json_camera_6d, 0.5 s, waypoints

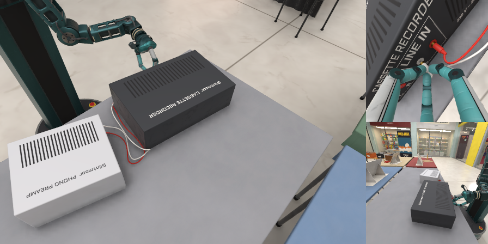R -132 -227 1059, 31 93 18, -53 1 85, 7, tips 0 -11 151, 11 6 152, -11 6 152. Base. Camera 1563, 6 -61 -79
{"arm": {"position": [-0.132, -0.227, 1.059], "rotation": [-0.789, 0.360, -0.498, -0.529, 0.014, 0.848], "gripper": 0.007, "thumb": [0.000, -0.011, 0.151], "index": [0.011, 0.006, 0.152], "middle": [-0.011, 0.006, 0.152]}, "base": [0.000, 0.000, 0.000]}

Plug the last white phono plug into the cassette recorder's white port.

{"arm": {"position": [-0.132, -0.228, 1.057], "rotation": [-0.784, 0.371, -0.498, -0.532, 0.010, 0.847], "gripper": 0.000, "thumb": [0.000, -0.006, 0.149], "index": [0.003, 0.002, 0.148], "middle": [-0.003, 0.002, 0.148]}, "base": [0.000, 0.000, 0.000]}
